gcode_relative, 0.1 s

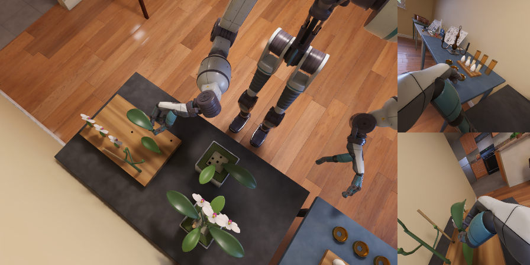R 628 -290 207, 87 -10 -48, -12 -99 0, 0, tips 22 43 153, 25 68 154, 8 55 78. L 342 421 131, 74 -27 -61, -34 -94 0, 119, tips 21 22 147, 30 -138 149, 6 -138 150. Base. Camera 786 57 1147, -26 -19 -95, -59 81 0

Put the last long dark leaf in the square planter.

T1 G91 G1 X-6.2 Y22.0 Z2.4 A0.0 B0.0 C0.0 S0.4
